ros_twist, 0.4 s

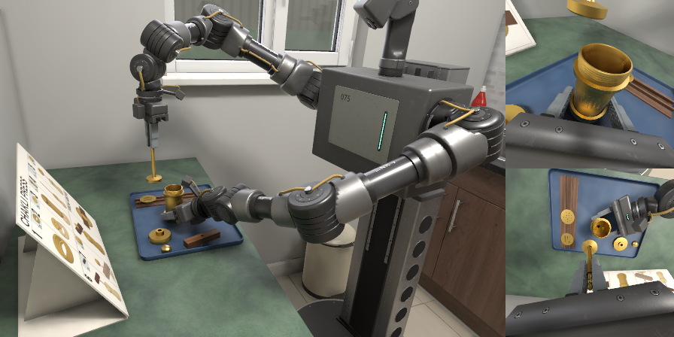R 595 -327 239, 0 0 -100, -18 98 0, 10. L 550 -290 24, 32 -83 -46, -93 -36 0, 63. Camera 867 647 577, -49 -78 -38, -86 51 5

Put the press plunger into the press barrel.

right_twist: {linear: {x: -0.064, y: 0.074, z: -0.015}, angular: {x: -0.01, y: -0.01, z: 0.24}}
right_gripper: {position: 0.006}
left_twist: {linear: {x: 0.000, y: 0.000, z: 0.000}, angular: {x: 0.00, y: 0.00, z: 0.00}}
left_gripper: {position: 0.053}
